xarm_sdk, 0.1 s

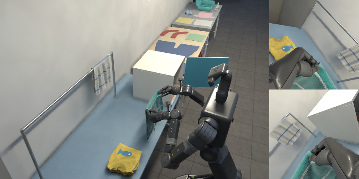R 471 -225 329, 72 64 -28, 61 -77 -20, 0, tips 17 39 125, 22 51 126, 6 52 126, -13 47 122, -28 50 109. L 449 35 329, 81 -51 -29, -47 -86 20, 0, tips 16 -39 125, 22 -51 126, 4 -47 126, -13 -47 122, -28 -49 110. Base. Camera -99 1198 1439, 40 -71 -58, -88 -48 -2
right.set_servo_cartesian([471.1, -225.0, 329.1, -144.7, -69.9, 4.5])
right.set_gripper_position(0)
right.move_thumb(16.7, 39.1, 125.2)
right.move_index(21.5, 51.1, 125.9)
right.move_middle(5.7, 51.6, 126.4)
right.move_ring(-12.7, 47.0, 121.7)
right.move_little(-27.9, 49.5, 109.3)
left.set_servo_cartesian([448.8, 34.5, 329.3, 145.6, -69.7, 4.3])
left.set_gripper_position(0)
left.move_thumb(15.9, -38.7, 124.6)
left.move_index(22.1, -50.6, 125.8)
left.move_middle(4.3, -47.5, 125.6)
left.move_ring(-12.6, -46.5, 121.8)
left.move_little(-27.6, -49.4, 109.5)
base.move(0.0, 0.0, 0.0)

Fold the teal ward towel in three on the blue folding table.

right.set_servo_cartesian([479.5, -224.7, 314.3, -145.4, -65.5, 5.2])
right.move_thumb(21.7, 86.0, 96.1)
right.move_index(17.8, 23.2, 110.6)
right.move_middle(4.7, 36.7, 118.5)
right.move_ring(-12.6, 47.6, 121.7)
left.set_servo_cartesian([458.9, 36.4, 315.0, 145.5, -65.9, 4.3])
left.set_gripper_position(2)
left.move_thumb(21.7, -84.0, 96.6)
left.move_index(17.2, -22.7, 110.8)
left.move_middle(5.9, -33.6, 117.2)
left.move_little(-27.5, -49.4, 109.5)
base.move(-0.1, 0.0, 0.0)
